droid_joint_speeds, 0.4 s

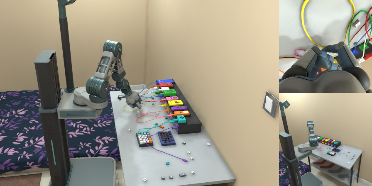R joints 50 -109 35 137 17 -19 33, 437 145 33, 47 25 -85, 75 40 53, 0, tips 0 21 128, 7 0 153, 0 -19 95, -7 0 153. Torso joints 585. Base. Camera 322 -1707 1115, 6 89 -46, 100 -6 2

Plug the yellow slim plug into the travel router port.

[0.00, -0.01, -0.10, 0.04, 0.00, 0.06, -0.01, 1.00, 0.000, 0.000, 0.000, 0.000, 0.000, 0.000, 0.000, 0.000, 0.000, 0.000, 0.000, 0.000, 0.000, 0.000, 0.000, 0.000]
